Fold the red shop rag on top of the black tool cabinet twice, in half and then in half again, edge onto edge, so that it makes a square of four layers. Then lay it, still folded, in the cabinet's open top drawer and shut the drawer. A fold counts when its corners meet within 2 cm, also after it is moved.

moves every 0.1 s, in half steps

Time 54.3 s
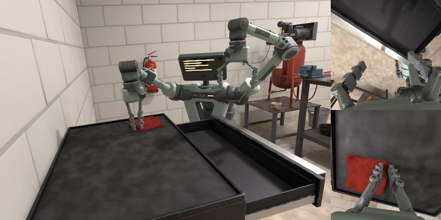C516 R470574465503600501407503462016e477534545 L575543471500600500413500549116e645509511

hold
R504502501500500500508
hold
R504502501500500500512
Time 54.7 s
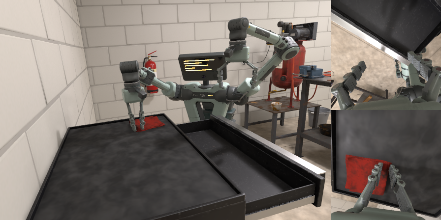C516 R470574465503600501407503462026e475534546 L575543471500600500413500549116e645509511

R506502502e502490501
R506498502
R504484501
R502468501500502500500
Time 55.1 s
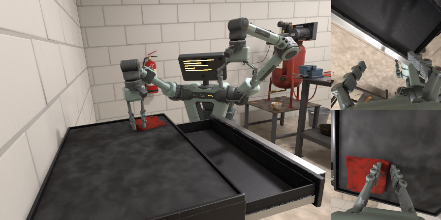C516 R471572465503600501407503462028e476532547 L575543471500600500413500549116e645509511

R509458505500520500500
R519456511500542500500
R528464516499560502500
R533474520501572503503
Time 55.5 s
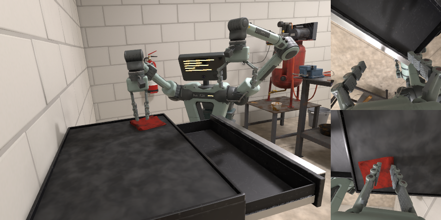C516 R476564468502600500400502498028e478528549 L575543471500600500413500549116e645509511

R534478523502576501500
R536478523500578500504
R534480523499578502500
R534478523502578501500e510466525
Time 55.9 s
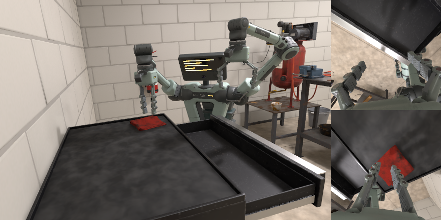C516 R484559473501600499416501554032e477520555 L575543471500600500413500549116e645509511

R536478523502578501500e518464521
R535480521502576501500
R529484519502566501500
R523486514502550501500
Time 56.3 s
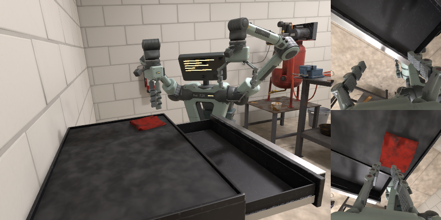C516 R491555478500600500455500589032e481513560 L575543471500600500413500549116e645509511

R512492508500526500500
R503498503501508498500
hold
hold
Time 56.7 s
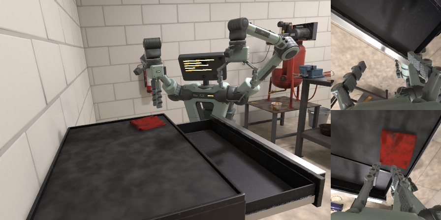C516 R492554479500600500462500593032e481512561 L575543471500600500413500549116e645509511

R489518496500496500500
R475538491500494500500
R463554489500492500500
R462560489500490500500
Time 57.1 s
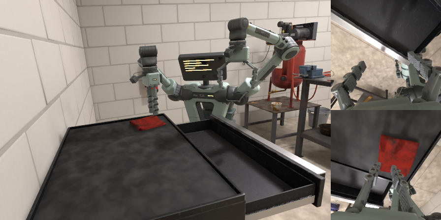C516 R486563477500600500458500591032e478515560 L575543471500600500413500549116e645509511

R467558491500492500500
R477554494500494500500
R489542496
R498528499e494500504
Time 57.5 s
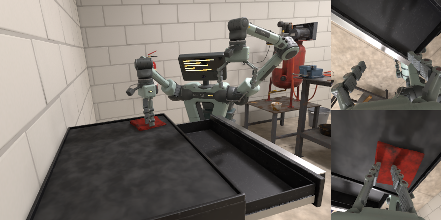C516 R482574475500600500454500589032e473520559 L575543471500600500413500549116e645509511

R500514500
hold
hold
R500506500500500500490
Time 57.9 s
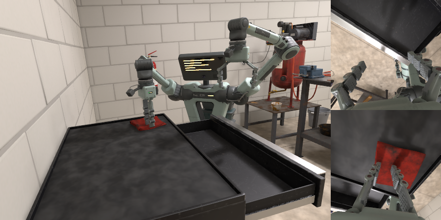C516 R482574475500600500454500589032e473519560 L575543471500600500413500549116e645508511

R500506500500500500490
R500506500502500501490
hold
hold
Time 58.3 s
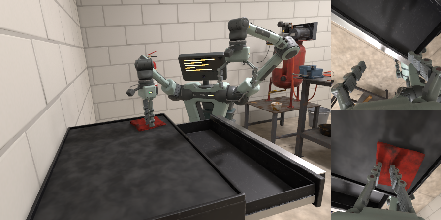C516 R482574475500600500454500589023e473519560 L575543471500600500413500549116e645508511

R499506502502500501490
R499506502502500501490
R499506502502500501490
R500506500500500500490
hold
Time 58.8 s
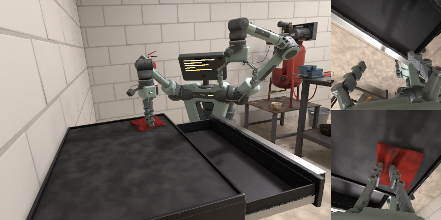C516 R482574475500600499454501589017e472519560 L575543471500600500413500549116e645508511

R499506502503500499491
R499506502503500499493
hold
hold
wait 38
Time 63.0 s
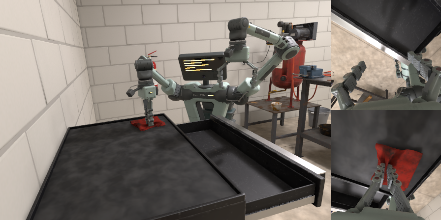C516 R482574476500600500454500589008e472519560 L575543471500600500413500549116e645508511

R498492499
R497480501
R499472502
R501470504
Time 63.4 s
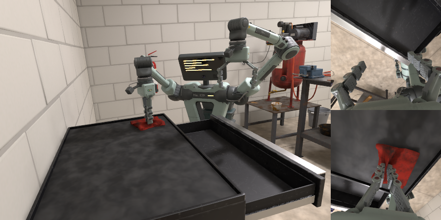C516 R481571476501600500454500589007e473518560 L575543471500600500413500549116e645508511

R501482503
R500494500
hold
hold
hold
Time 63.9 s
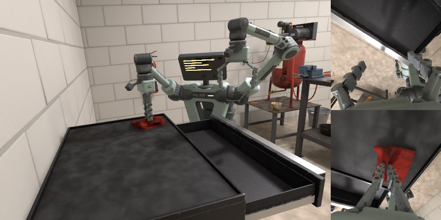C516 R481568476500600500454500589007e474518560 L575543471500600500413500549116e645508511

R498480506 L515514499497498508485
R497458509 L528528499497498516465
R502442513499502502500 L539536499495498521500
R508440513 L541540497494498523460
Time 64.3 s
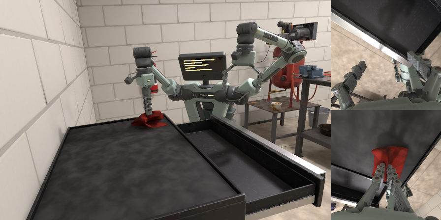C516 R481561478500600500455500589007e475516561 L580548471490599497413493548112e656515512

R525436513500506500500 L542540500494500523460
R544440513500508500500 L542540500494500523460
R566460512500508500500 L543540498494500523460
R581480510500510500500 L541542497494500523460
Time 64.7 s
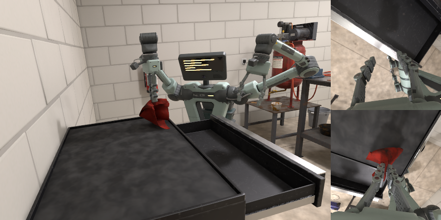C516 R490548481500600500459500591007e481511562 L590557471471595492415479549058e675535514

R593494507500510500500e541478504 L541542497495500521463
R597500508500510500500e542480502 L542540500495502521465
R596502510503510499500e539482499 L538536501495502520500
R594504510501510498500e539484497 L530530500495502515500
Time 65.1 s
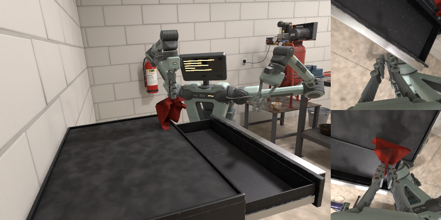C516 R512548483500600500467500594007e490506563 L598566471455588487420467551007e684562514

R590516508500510500500 L517518500497502508500
R584530508500508500500
R567550509501504498500
R548568508501502498500
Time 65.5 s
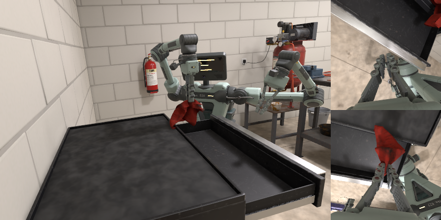C516 R530555485499600500472500596007e496504562 L601568471452587487422465552007e685570514

R533580507
R525582507
R518570504
R514554503
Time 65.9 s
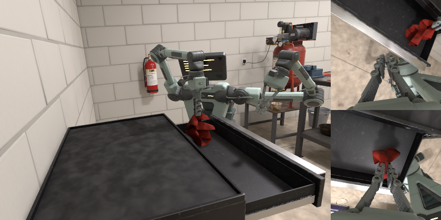C516 R536572487499600501473499596007e495506561 L601568471452587487422465552007e685570514

R508528503
R502508501
hold
hold
hold
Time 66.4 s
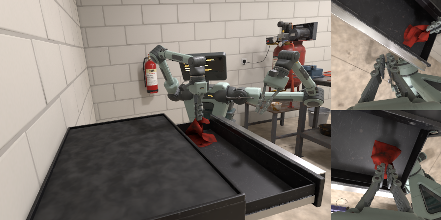C516 R537576487500600500473500596007e495507560 L601568471452587487422465552007e685570514

R499518497e503500499
R498534493
R500542489
R500542487
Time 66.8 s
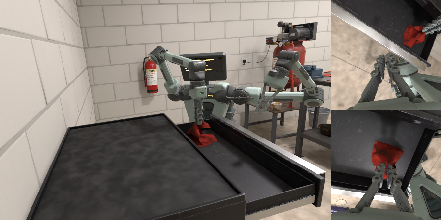C516 R537582485500600501473499596007e495508558 L601568471452587487422465552007e685570514

R501540485
R501540485
R501538485
R502536488
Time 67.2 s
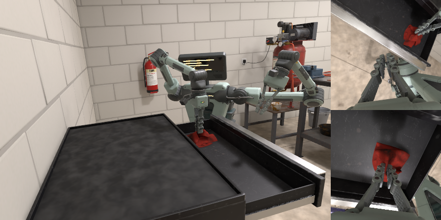C516 R537591482500600501473499596007e496512554 L601568471452587487422465552007e685570514

R504532489
R503528491
R500516494
hold
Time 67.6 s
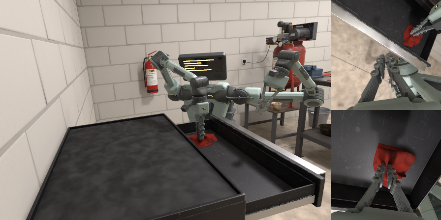C516 R538597480500600501473499596007e496514551 L601568471452587487422465552007e685570514

hold
hold
hold
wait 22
R510502501
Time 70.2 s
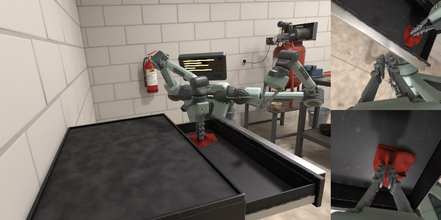C516 R538596480500600500473500596007e496514551 L601568471452587487422465552007e685570514

R521502501
R527502501
R523502500
R513502500
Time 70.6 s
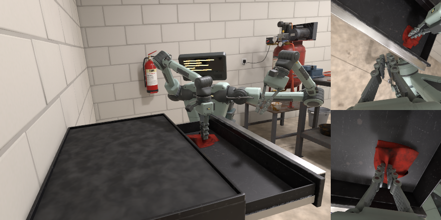C516 R543597480500600500473500596007e499515550 L601568471452587487422465552007e685570514

hold
hold
hold
R492506497
R484512497
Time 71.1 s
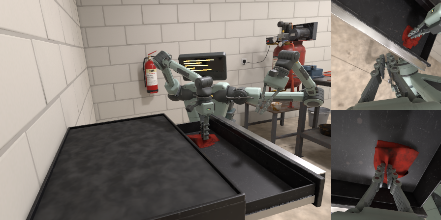C516 R542598480500600500473500596007e499515550 L601568471452587487422465552007e685570514

R484516497
R489516496
R492516497
R496514499500500500510
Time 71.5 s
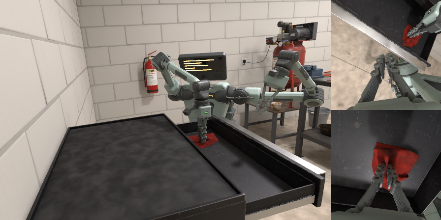C516 R540601480500600500472500596007e497516549 L601568471452587487422465552007e685570514

hold
R500502500500500500520
R500502500
hold
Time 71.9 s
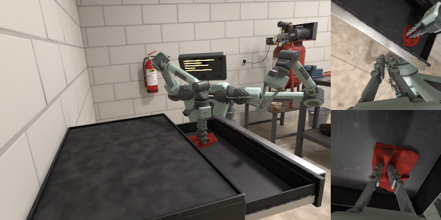C516 R540601479500600500472500596025e497516549 L601568471452587487422465552007e685570514

hold
R500502500500502500510
hold
R500502500500500500500
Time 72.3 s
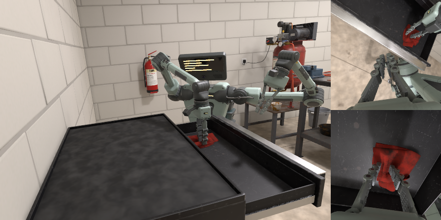C516 R540601479500600500473500596036e497516549 L601568471452587487422465552007e685570514

hold
hold
hold
R499500502
R499484502
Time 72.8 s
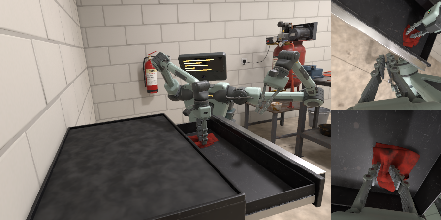C516 R539601480500600500473500596036e497516549 L601568471452587487422465552007e685570514

R500466500500500500504
R504452501
R511442506500500500515
R523434514
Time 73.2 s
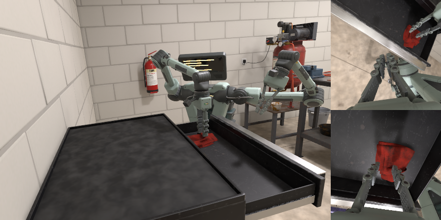C516 R541589481500600500473500596041e498513552 L601568471452587487422465552007e685570514

R534430523500500500525
R541428527e529468525
R543430528500500500512
R536442523
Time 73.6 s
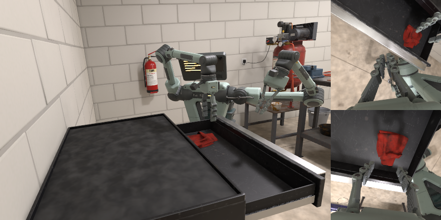C516 R550574487500600499473501596070e503506558 L601568471452587487422465552007e685570514

R526458516
R514478509
hold
hold
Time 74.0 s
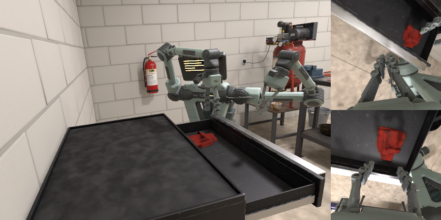C516 R553569488500600500473500596070e505505559 L601568471452587487422465552007e685570514

hold
hold
R480502503499484502494
R456502510497466503483
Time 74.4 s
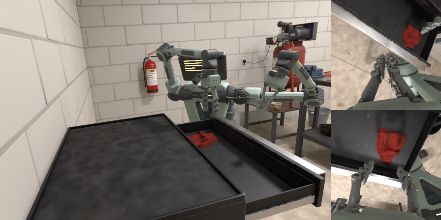C516 R550570489499600499465501594070e504505560 L601568471452587487422465552007e685570514

R433502515492450504500
R419502518490440505473
R415508519490436505500
R421516519490440503489
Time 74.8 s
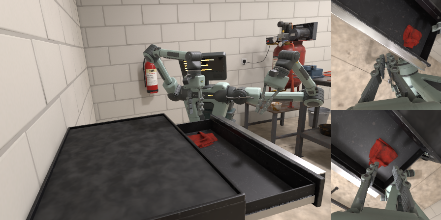C516 R532571493498600490427505568042e486505567 L601568471452587487422465552007e685570514

R442538516493458502500
R463558510496476501500e455518514
R481570506500488500500e477516500
R492570506
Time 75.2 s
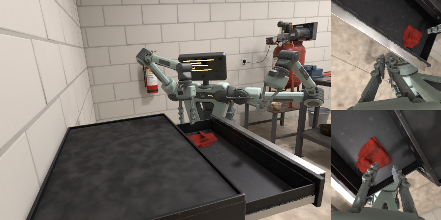C516 R525584495500599488416507554040e474509570 L601568471452587487422465552007e685570514

R494568504
R495564502
R497552501
R499538502
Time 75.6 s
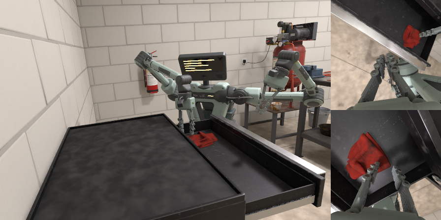C516 R524597495500599488416507554040e473513567 L601568471452587487422465552007e685570514

R499528502
R500526500500500500460
R500516500
hold
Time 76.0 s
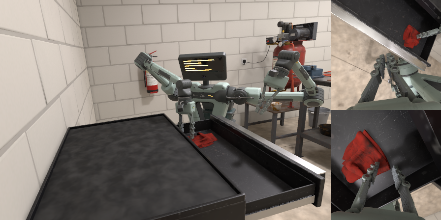C516 R524601496500599488416507554040e472514566 L601568471452587487422465552007e685570514

hold
hold
hold
hold
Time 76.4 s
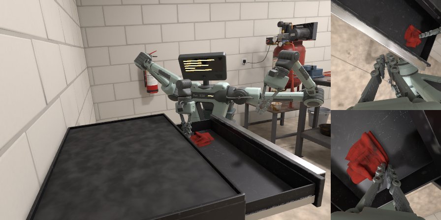C516 R524601496500599488416507554004e472514566 L601568471452587487422465552007e685570514

hold
hold
hold
hold
R503484497
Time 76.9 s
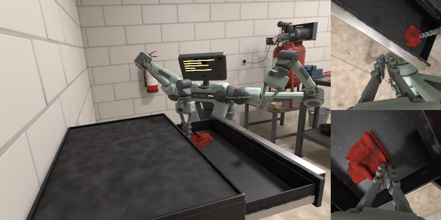C516 R524601496500599488416507554004e472514566 L601568471452587487422465552007e685570514

R506466496
R508456494
R508452494
R512450491
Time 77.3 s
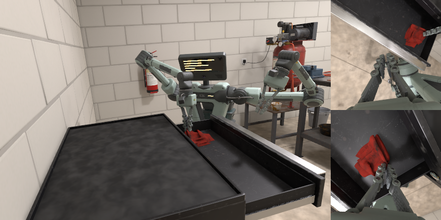C516 R525591494500599488416507554003e474512567 L601568471452587487422465552007e685570514

R515446488502500501500
R520444486504500499500
R522444485504500499500
R523444483504500501500e536486487
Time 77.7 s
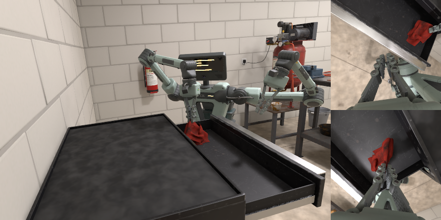C516 R530578491500600491416505555003e478510565 L601568471452587487422465552007e685570514

R523444483504500501500e539486486
R523444483504500499500e537492485
R523444483504502499500
R524444481504502499500
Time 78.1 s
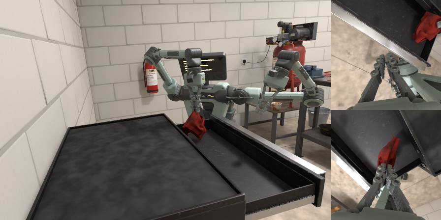C516 R535565487500600495417503555003e487508562 L601568471452587487422465552007e685570514

R525446477506500500500
R523448476
R523450476504500501500
R522452478504500501500
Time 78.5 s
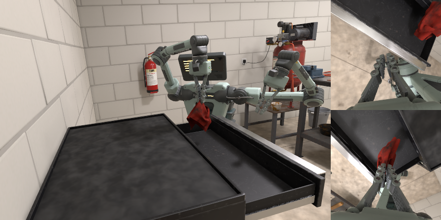C516 R541553482500600499417501555003e498509556 L601568471452587487422465552007e685570514

R519460481504500499500
R510478491
R503494497
hold
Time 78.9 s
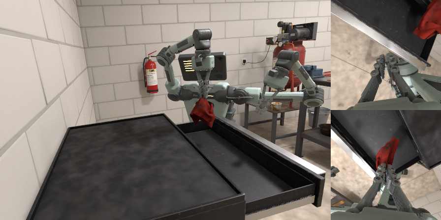C516 R543549480500600500417500555003e504510553 L601568471452587487422465552007e685570514

hold
hold
hold
hold
